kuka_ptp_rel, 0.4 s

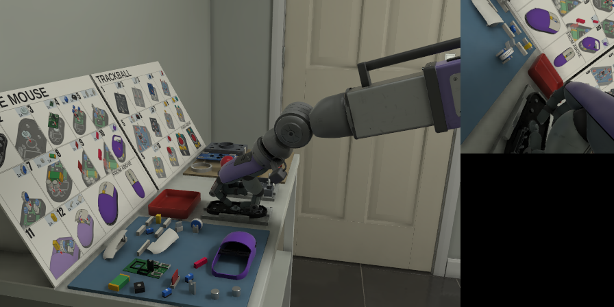R joints -4 73 96 -12 -31 -7, 725 23 12, 10 -27 -96, 97 24 4, 2, tips 18 32 104, 18 64 105, 7 34 78, -8 29 73, -18 31 64. Torso joints 698. Base. Camera 338 726 371, 48 -83 -29, -87 -50 1

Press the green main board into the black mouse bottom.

PTP_REL {A1 -0.02, A2 1.13, A3 -3.5, A4 0.35, A5 -1.11, A6 -0.41}
GRIP(4.1)
SET_middle({middle_x -0.7, middle_y 0.9, middle_z 4.2})
SET_ring({ring_x -0.2, ring_y 1.0, ring_z 2.2})
SET_little({little_x 0.1, little_y 0.7, little_z 3.4})
